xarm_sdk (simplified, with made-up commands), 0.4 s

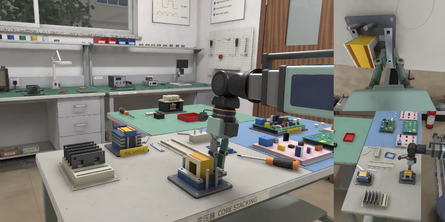R 569 -2 51, 0 12 -99, 0 -99 -12, 15. Base. Camera 25 510 343, 83 -52 -19, -53 -85 2
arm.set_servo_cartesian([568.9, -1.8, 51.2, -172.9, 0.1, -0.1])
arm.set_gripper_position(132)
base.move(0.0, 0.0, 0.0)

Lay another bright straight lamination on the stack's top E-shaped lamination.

arm.set_servo_cartesian([568.9, -1.8, 50.2, -173.0, 0.0, 0.0])
arm.set_gripper_position(265)
base.move(0.0, -0.1, 0.0)
